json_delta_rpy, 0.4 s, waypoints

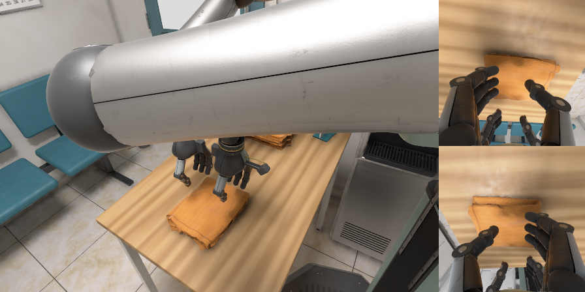R 511 -52 112, -4 2 -100, -28 -96 -1, 45, tips 0 -33 145, 23 31 146, 0 30 147, -23 31 147. L 397 -23 111, 9 -3 -100, 29 96 0, 46, tips 0 32 145, 23 -31 146, 0 -31 147, -23 -31 146. Base. Camera 245 423 618, 28 -74 -61, -95 -29 -8

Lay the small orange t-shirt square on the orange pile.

{"right": {"position": {"x": -20.2, "y": -65.9, "z": -9.6}, "rotation": {"roll": 0.0, "pitch": 0.2, "yaw": 0.0}, "grip": 0.37, "thumb": {"thumb_x": 0.0, "thumb_y": -0.4, "thumb_z": 0.1}, "index": {"index_x": 0.0, "index_y": 0.4, "index_z": 0.1}, "middle": {"middle_x": 0.0, "middle_y": 0.4, "middle_z": 0.1}, "ring": {"ring_x": 0.0, "ring_y": 0.1, "ring_z": 0.2}}, "left": {"position": {"x": -25.0, "y": -66.7, "z": -9.1}, "rotation": {"roll": 0.1, "pitch": 1.4, "yaw": 0.0}, "thumb": {"thumb_x": 0.0, "thumb_y": -0.1, "thumb_z": 0.3}, "index": {"index_x": 0.0, "index_y": -0.1, "index_z": -0.1}, "middle": {"middle_x": 0.0, "middle_y": 0.4, "middle_z": 0.0}, "ring": {"ring_x": 0.0, "ring_y": -0.2, "ring_z": 0.0}}}
